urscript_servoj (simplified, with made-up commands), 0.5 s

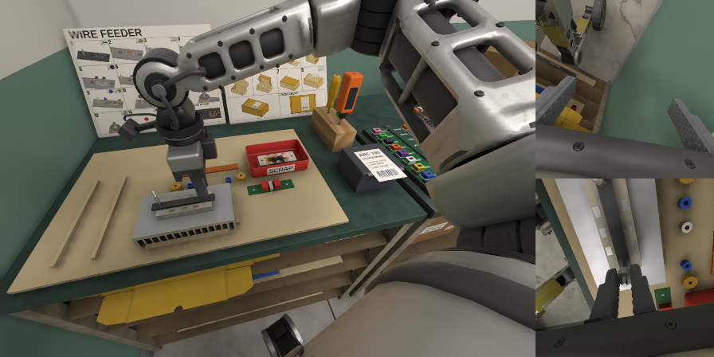R joints 113 23 -112 101 -71 75 -2, 420 -66 108, 0 0 -100, 95 -30 0, 15. L joints 132 -2 47 142 33 79 29, 19 375 246, 0 0 -100, 0 100 0, 110. Torso joints 282. Base. Head -30 45. Camera 110 -41 408, 61 -36 -70, -51 -86 0
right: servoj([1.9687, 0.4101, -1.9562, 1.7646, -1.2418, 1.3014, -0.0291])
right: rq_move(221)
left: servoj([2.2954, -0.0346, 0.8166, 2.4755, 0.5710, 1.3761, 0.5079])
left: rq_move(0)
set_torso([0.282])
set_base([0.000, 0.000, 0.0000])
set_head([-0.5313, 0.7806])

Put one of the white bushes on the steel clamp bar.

right: servoj([1.9304, 0.4038, -1.9794, 1.7688, -1.2816, 1.2652, -0.0167])
right: rq_move(191)
